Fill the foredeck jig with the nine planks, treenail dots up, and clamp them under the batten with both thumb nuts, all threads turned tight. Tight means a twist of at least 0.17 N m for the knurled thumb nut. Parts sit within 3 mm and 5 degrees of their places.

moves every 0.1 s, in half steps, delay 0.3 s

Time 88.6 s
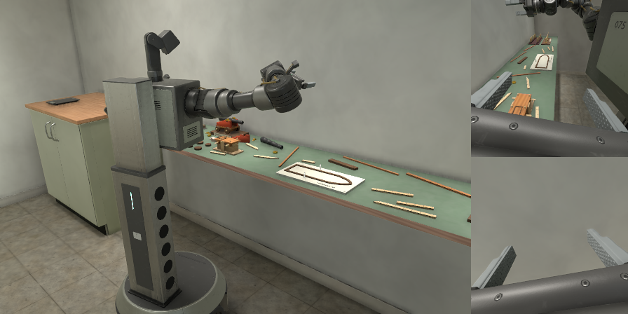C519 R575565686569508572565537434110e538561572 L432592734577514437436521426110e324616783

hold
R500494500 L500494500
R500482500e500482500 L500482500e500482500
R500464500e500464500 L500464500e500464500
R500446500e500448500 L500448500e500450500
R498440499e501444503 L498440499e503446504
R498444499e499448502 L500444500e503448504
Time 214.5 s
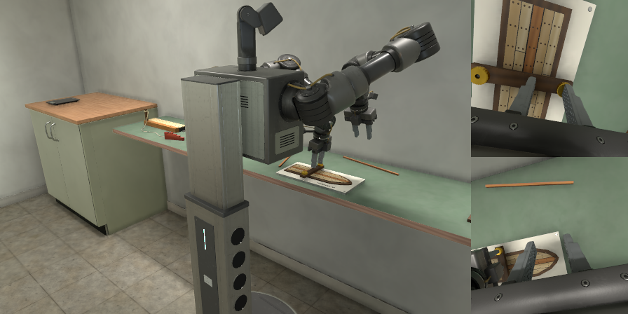C519 R622615613527592528572500431042e638523553 L581654640494598518569491572042e553551665

L516502520
L522502510
L517502502
hold
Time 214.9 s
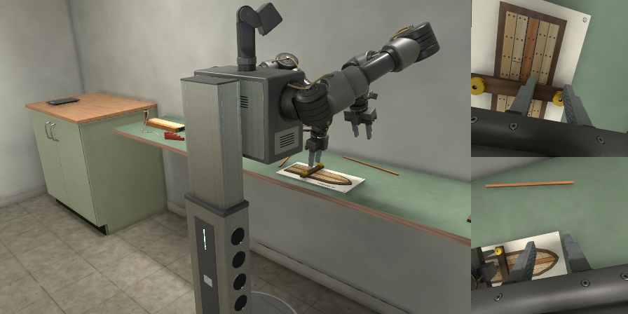C519 R622615613527592528572500431042e638523553 L582654644493598518569492572042e551551668

hold
hold
L508502490
L512502482
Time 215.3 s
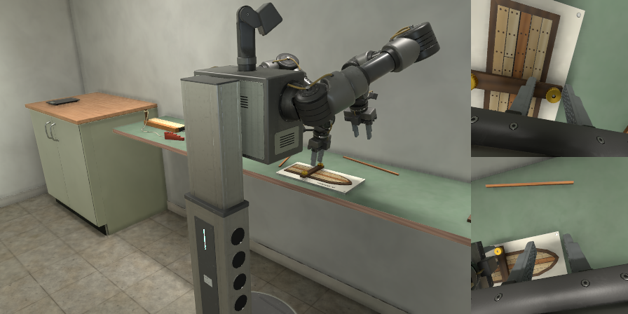C519 R622615613527592528572500431042e638523553 L583654645493598518569492572042e552551667

L507502474
L497502473
L484502480
L477502487
L482496495
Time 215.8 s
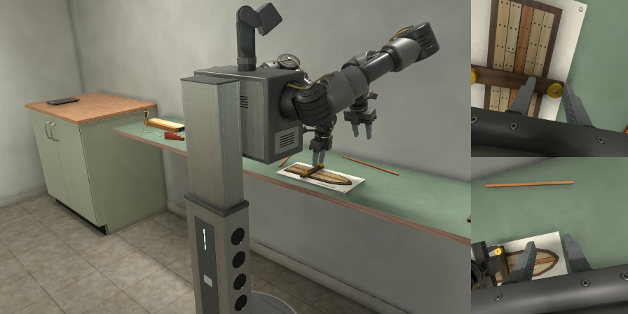C519 R622615614527592528572500431042e638523553 L584654641493598518569491572042e553552664

L495492502496500500500
L523492517479498493500
L544496531464498487500
L538502530470498488500
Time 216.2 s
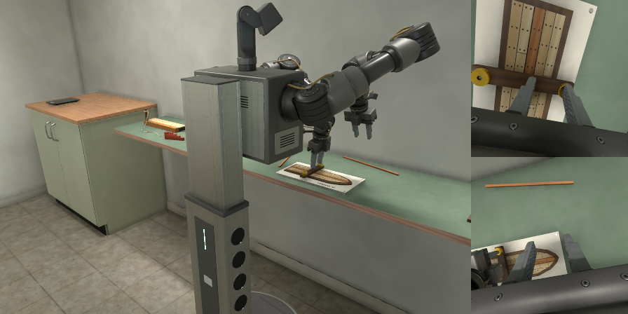C519 R622615613527592528572500431042e638523553 L581653640494598518569492572042e552551666

L518510517
L503514499
L500512496500500500473
hold
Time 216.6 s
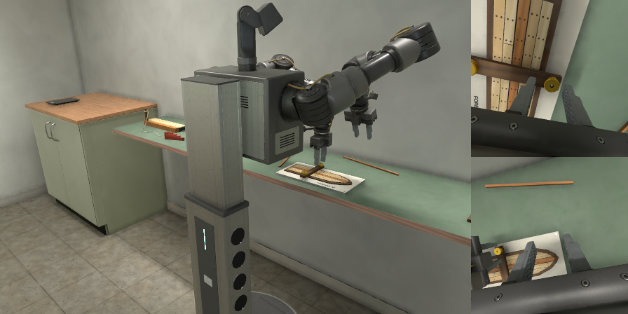C519 R622615614527592527572500431042e638523553 L588653644500600500568500573042e546553677

hold
hold
hold
hold
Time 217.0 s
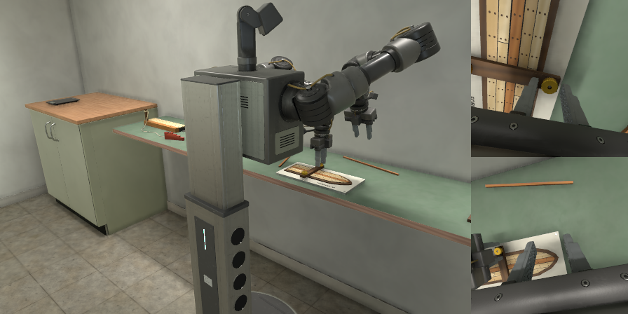C519 R622615613527592528572500431042e638523553 L588655644500600500568500573024e546555677

hold
L498500504500500500490
hold
hold
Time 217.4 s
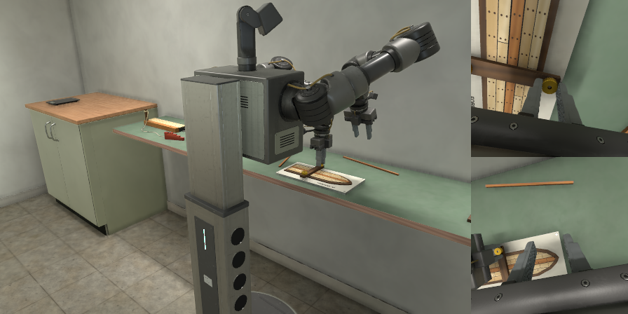C519 R622615613527592528572500431042e638523553 L588655644500600500568500573023e546555677

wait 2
L498500504502548501500e506482489
L498502504502598501500
L500502504502628501500
L500502504502632501500e507462479
L500502504500632500500e506468481
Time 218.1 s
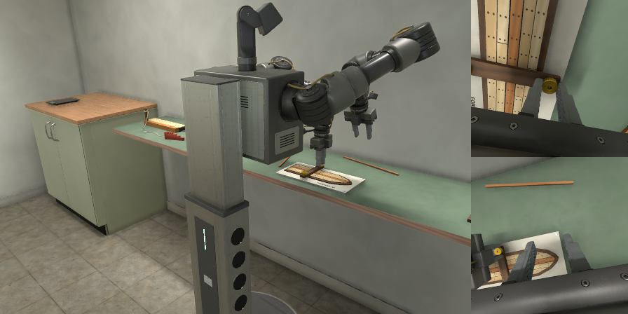C519 R622615613527592528572500431042e638522554 L588655644500600500587500550023e547552676

L500502504500632500500e504484489
L500502504503632499500e501498498
L500502504503632499500e501500498
L500502504501632498500e500500500
